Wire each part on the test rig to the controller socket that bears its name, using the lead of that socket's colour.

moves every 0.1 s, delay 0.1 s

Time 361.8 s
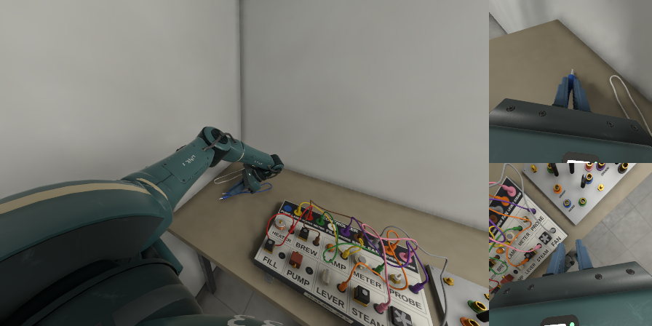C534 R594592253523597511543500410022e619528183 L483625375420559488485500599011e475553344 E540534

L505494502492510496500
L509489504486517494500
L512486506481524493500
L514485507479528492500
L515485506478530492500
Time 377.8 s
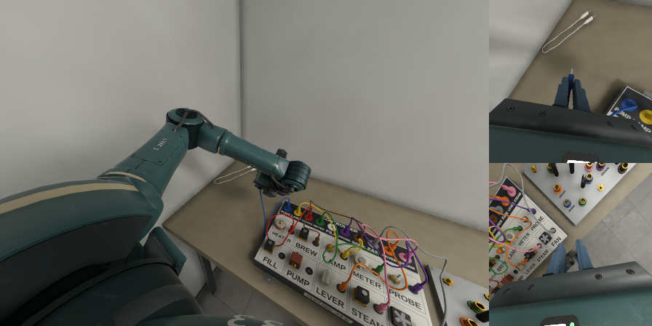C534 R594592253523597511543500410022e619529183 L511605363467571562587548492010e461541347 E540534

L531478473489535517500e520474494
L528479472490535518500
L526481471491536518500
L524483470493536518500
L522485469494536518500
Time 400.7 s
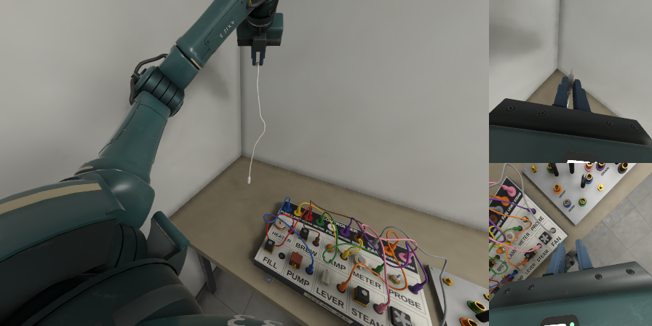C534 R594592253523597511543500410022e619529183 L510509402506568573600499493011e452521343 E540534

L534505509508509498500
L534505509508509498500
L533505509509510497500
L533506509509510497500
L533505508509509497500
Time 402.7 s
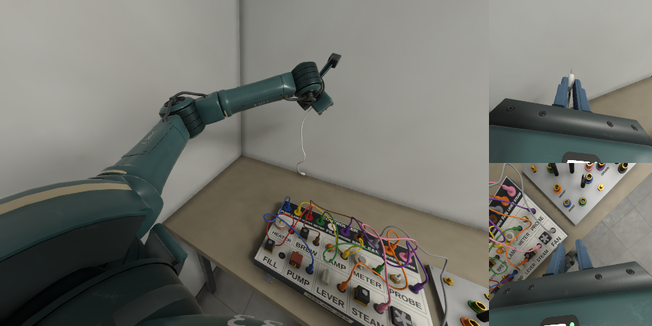C534 R594592253523597511543500410022e619528183 L563539396554543573552551431011e461535347 E540534

L507523468511521529500
L507522467512521528500
L508522467512522528500
L508521468512522528500
L507522468512523527500
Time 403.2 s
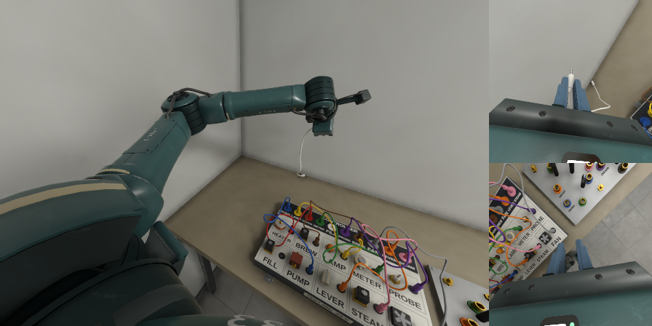C534 R594592253523597511543500410022e619529183 L567554376553558562482579442011e463532346 E540534

L507522467512524527500
L506522468512524527500e517488495
L506522468512524527500
L507522468511525527500
L506522468511525527500
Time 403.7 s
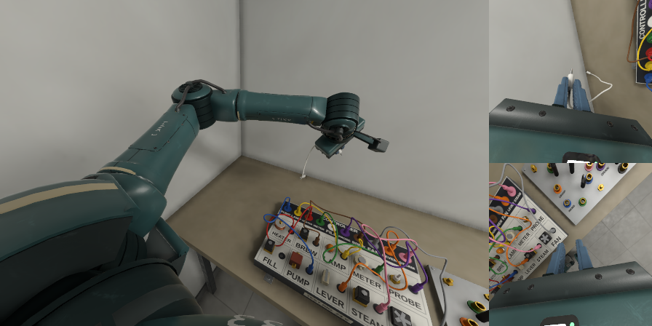C534 R594592253523597511543500410022e619529183 L571566359546570555426564481011e471527344 E540534

L506521468511526526500
L506521468511527526500
L506522469510526526500
L505526473508523523500
L503531478507519519500
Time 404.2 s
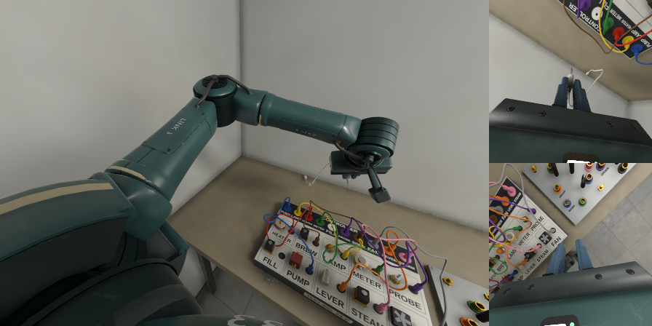C534 R594592253523597511543500410022e619529183 L573576343536578551407524529011e485523339 E540534

L501540487504512512500
L499547495502505505500
L498550499500502501500
L498550500
L498543500
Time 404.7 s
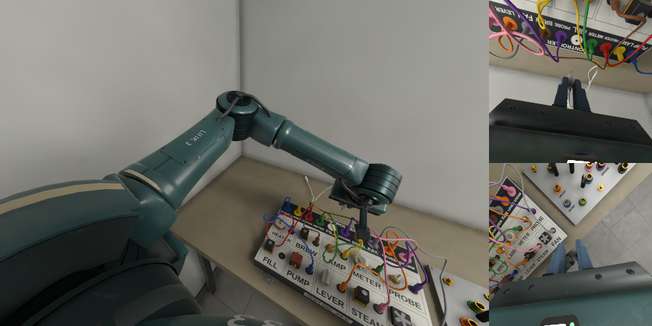C534 R594592253523597511543500410022e619529183 L574600335529582550415499552011e493532337 E540534

L499535500
L499523500
L500513500
L500505500
hold
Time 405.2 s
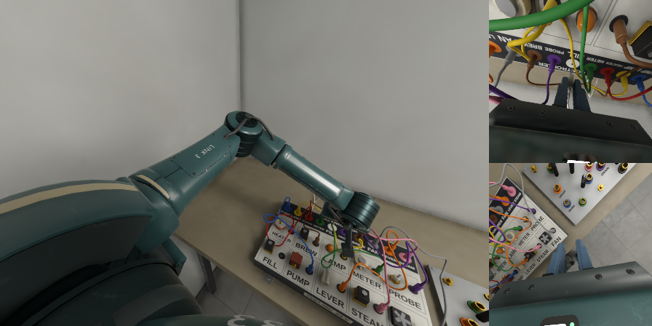C534 R594592253523597511543500410022e619529183 L574617335529582549415499552011e495541337 E540534

hold
hold
hold
L500500500
L500502501
L500503501
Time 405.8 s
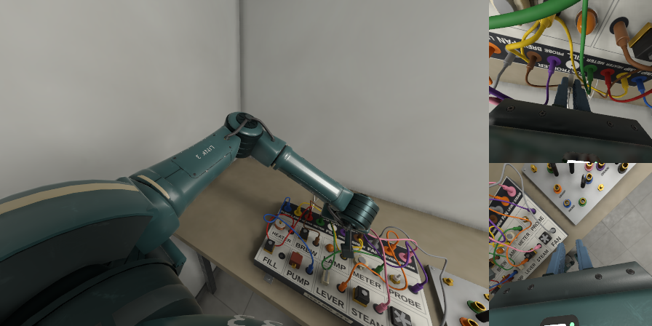C534 R594592253523597511543500410022e619529183 L573617335529582549415499552011e495541337 E540534

L500504500
L500504500
L500505500
L500505501
L500505500
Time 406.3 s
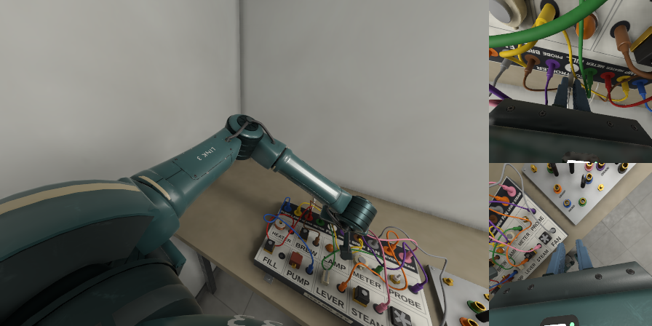C534 R594592253523597511543500410022e619529183 L573619335529582549415499552011e495543337 E540534

L500505500
L500506501
L500505500
hold
hold
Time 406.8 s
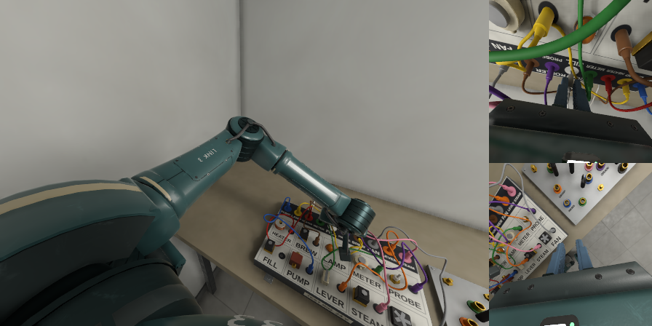C534 R594592253523597511543500410022e619529183 L574621335529582550415499552011e496544337 E540534

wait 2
L500504500
L500506500
L500507500
L499508500
L499509500
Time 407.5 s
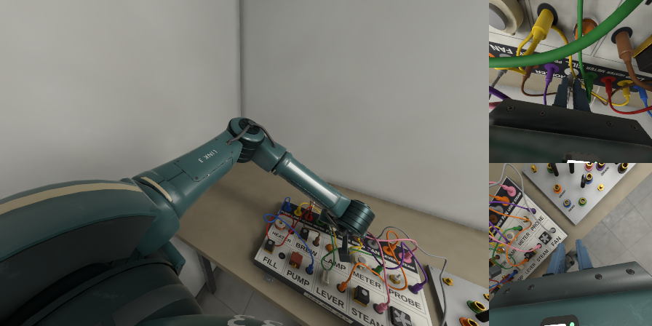C534 R594592253523597511543500410022e619529183 L574622335529582550415499552011e496544337 E540534

L499511500
L499512500
L499514500
L499514500
L498513499
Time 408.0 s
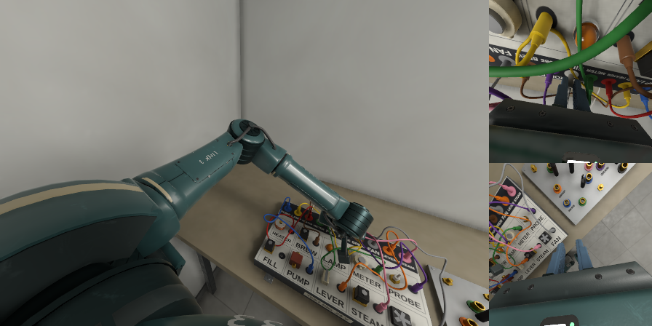C534 R594592253523597511543500410022e619529183 L574623335530581551415499552011e497546337 E540534

hold
L498513499498500502500
hold
hold
L499507500499500501500
L500502500500500500510
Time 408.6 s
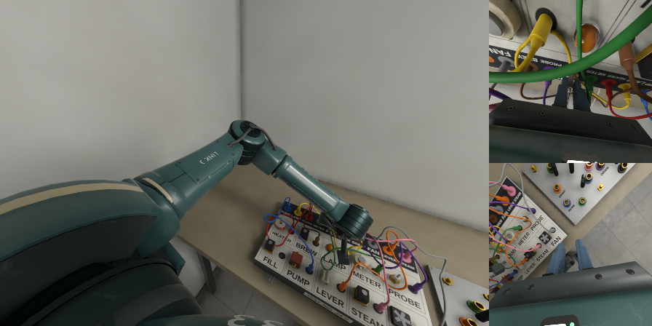C534 R594592253523597511543500410022e619529184 L574624335531580551414499552011e497546337 E540534

L500501500499500500506
hold
hold
L500499500
L499496499
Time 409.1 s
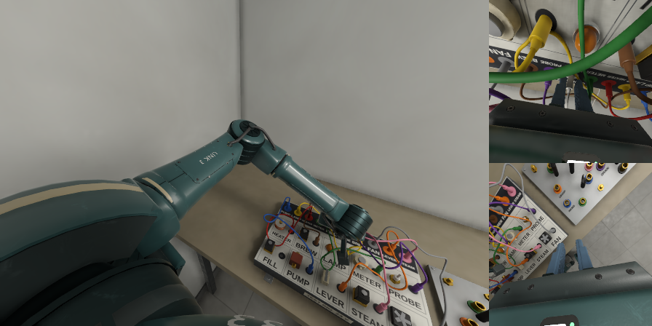C534 R594592253523597511543500410022e619529183 L573624335531580551414500552017e496546337 E540534

L498492497
L496484493
L495475490
L495465491
L495457493
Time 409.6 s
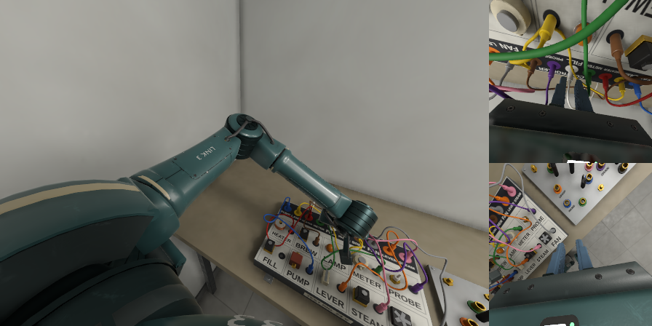C534 R594592253523597511543500410022e619529183 L572617332531580551414500552017e495541337 E540534

L497453495e492469500
L499455497500500500505
L500467499
L500480500
L500491501
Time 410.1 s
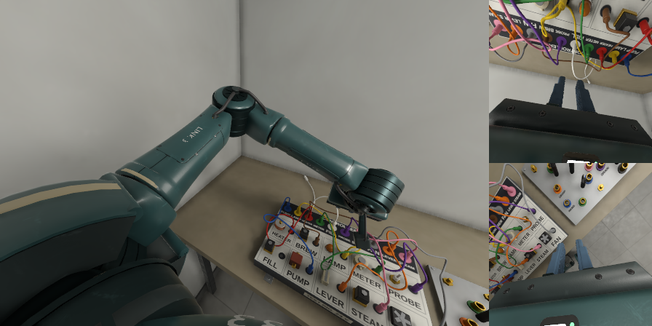C534 R594592253523597511543500410022e619529183 L570595330531580551415500552022e491528337 E540534

hold
hold
B500500499
B501504490
B503512475
B505520458
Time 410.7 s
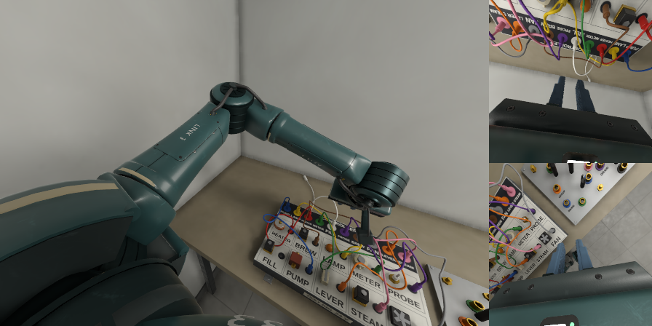C534 R594592253523597511543500410022e619529183 L570592330531580551415500552022e491526338 E540534

B507526446
B508529440
B508529440
B507527445
B506521457
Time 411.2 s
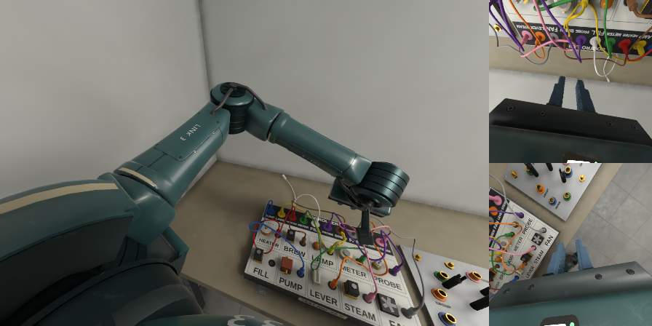C534 R594592253523597511543500410022e619529183 L570592330531580551415500552022e491526337 E540534

B503513473
B501505489
hold
hold
L500500500
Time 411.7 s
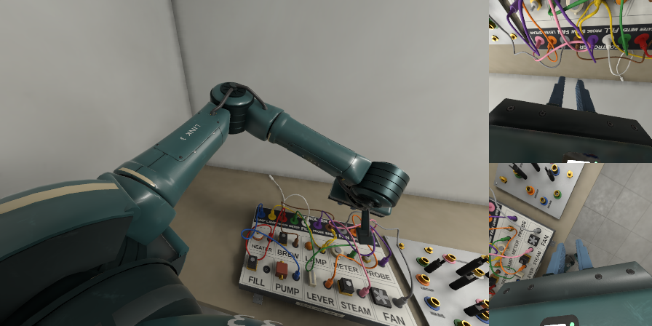C534 R594592253523597511543500410022e619529183 L570592330531580551415500552022e491526337 E540534

hold
hold
L499500504499495497518
L499500510497489493500
L498501517495481488500
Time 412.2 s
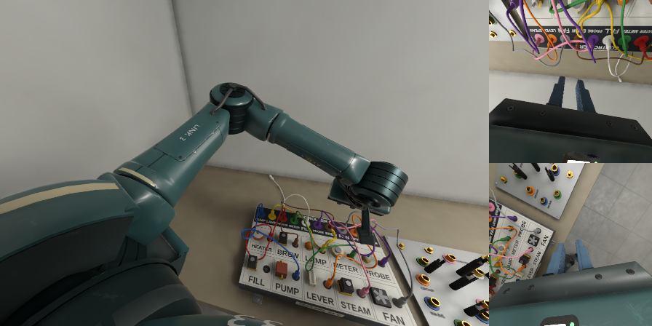C534 R594592253523597511543500410022e619529183 L570592330531580552413502549022e490527337 E540534

L496502523494474483500
L495503526493471481500
L494503528493469480500
L494504529494468479500
L493505528494469479500
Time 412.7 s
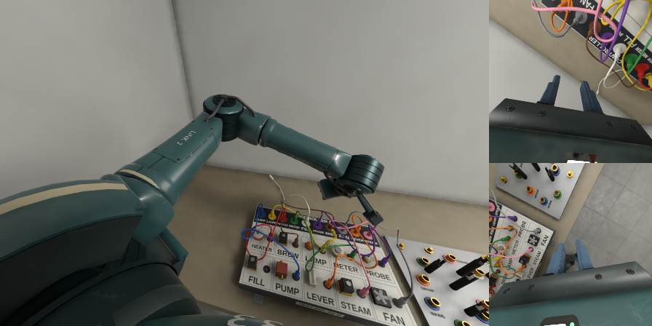C534 R594592253523597511543500410022e619529183 L568593344528577557407537496040e485533341 E540534

L492505529494469478500
L491506529495469478500
L490507529496470478500
L490507528496470478500
L489508529496470478500
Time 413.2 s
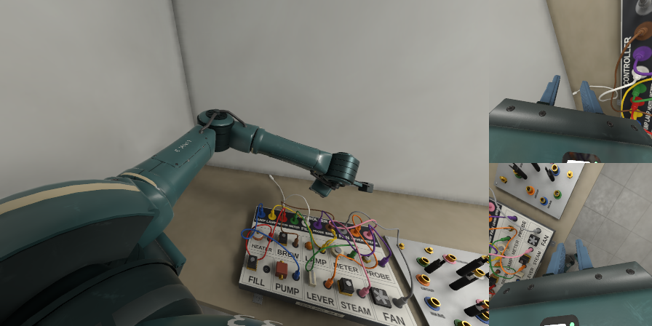C534 R594592253523597511543500410022e619529183 L564596358524573564441563450040e480542344 E540534

L489509528497471477500
L487509528499471477500
L487510528499471477500
L487510528499472477500
L485511529500473477500
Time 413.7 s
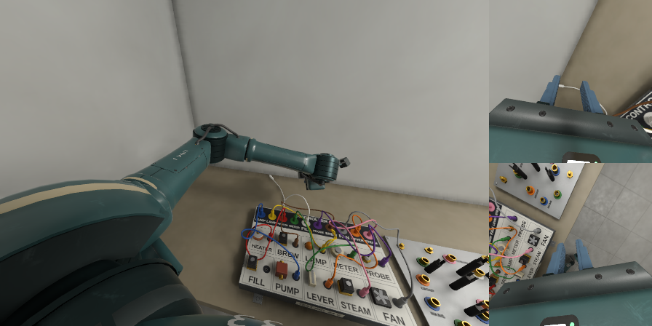C534 R594592253523597511543500410022e619529183 L557602376515568572513571431040e475551345 E540534

L485511528501473477500
L484512527502473476500
L484513527503474476500
L483513527503475476500e497510499
L482513527504475476500e499502500
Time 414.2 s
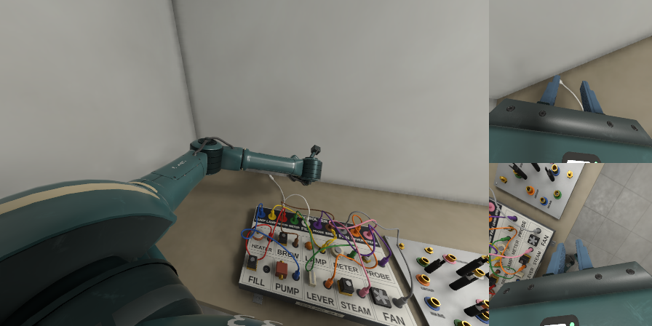C534 R594592253523597511543500410022e619529183 L548608391505561579572552454040e472560344 E540534

L482513527505475476500e501497500
L481515527506475474500e503495500
L479517527507475474500e506496500
L480520523506479478500e506501499
L483521517505484483500e506504498
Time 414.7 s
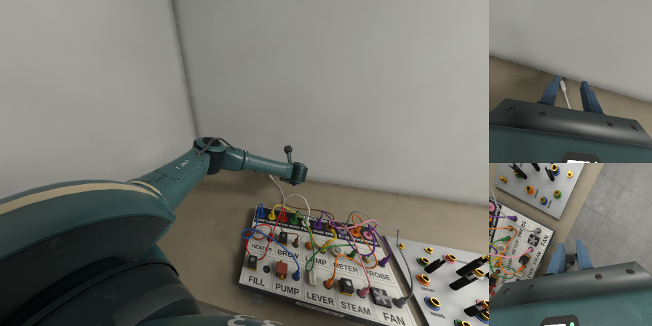C534 R594592253523597511543500410022e619529183 L539616405494554584598517496040e473560344 E540534

L489517509503491489500e506503499
L494512503e504501500
L498506500500499499500
hold
hold
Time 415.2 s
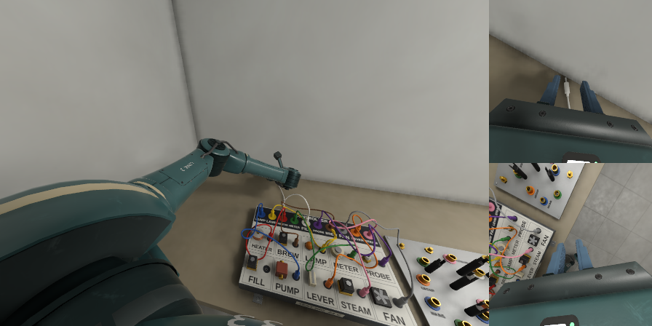C534 R594592253523597511543500410022e619529183 L533623410490551585599500512040e475560343 E540534

L500500500
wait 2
L500505502498500500486
L500510505496499500500
L500516506494499499500
L500519506494499499500
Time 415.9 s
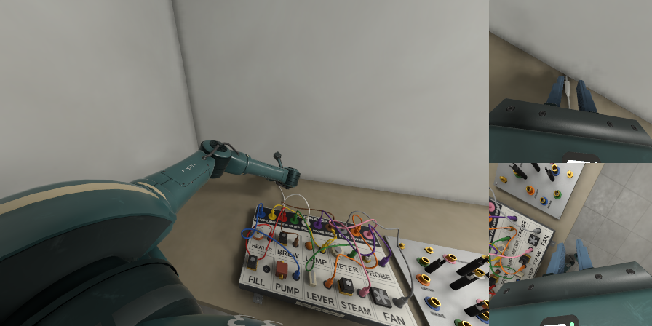C534 R594592253523597511543500410022e619529183 L533626411489555583599500513026e476561343 E540534

L499518504
L500515501499500500500
L500510500
L500506500
hold
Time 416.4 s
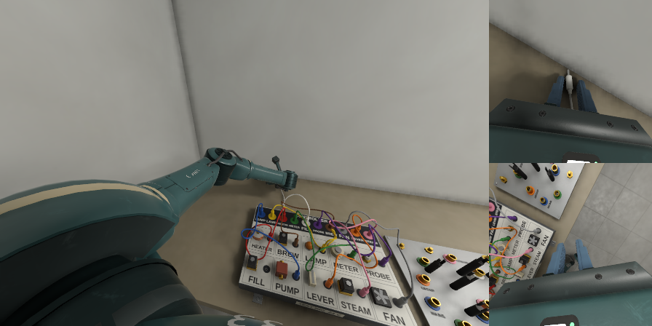C534 R594592253523597511543500410022e619529183 L533634412489559580599500514026e479566341 E540534

hold
L500500500500500500474
hold
hold
hold
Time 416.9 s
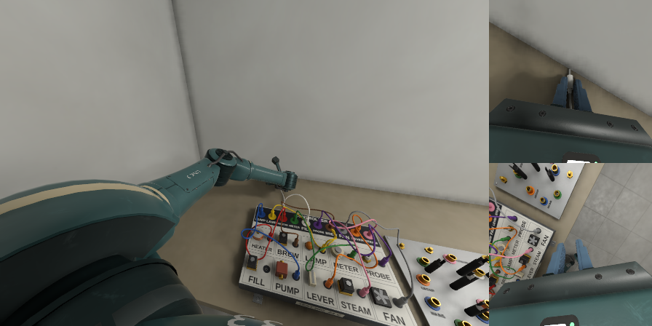C534 R594592253523597511543500410022e619528183 L533635412489558580599500514013e479566341 E540534

hold
hold
L500498500
L500491500
L500483500
L500480500
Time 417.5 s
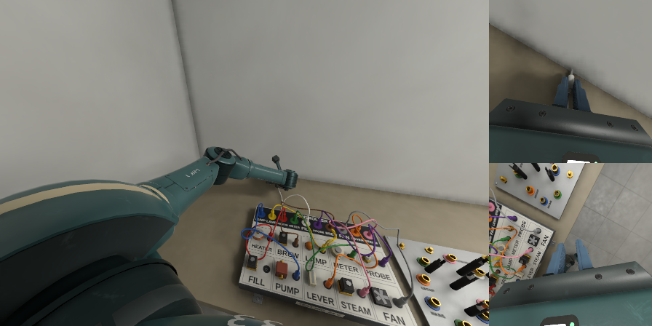C534 R594592253523597511543500410022e619528183 L533632412489558580599500513011e478565341 E540534

L500482500
L500489500
hold
hold
hold
L499494494499503503500
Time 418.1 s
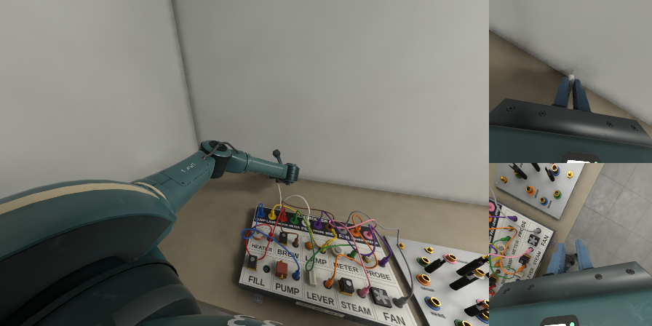C534 R594592253523597511543500410022e619528183 L533626412489558580599500514011e476561343 E540534

L498486486498508508500
L497476475498515515500
L495469465497520521500
L493465457496524525500e476465507
L493465453495527527500
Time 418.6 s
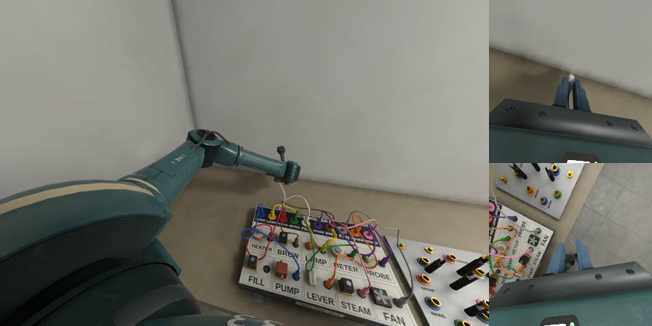C534 R594592253523597511543500410022e619528183 L532616402494559581598521493011e467553346 E540534

L493466451495528529500
L492468450495529530500
L492471449495529530500
L493474449495529530500
L492477450495529530500e498470495
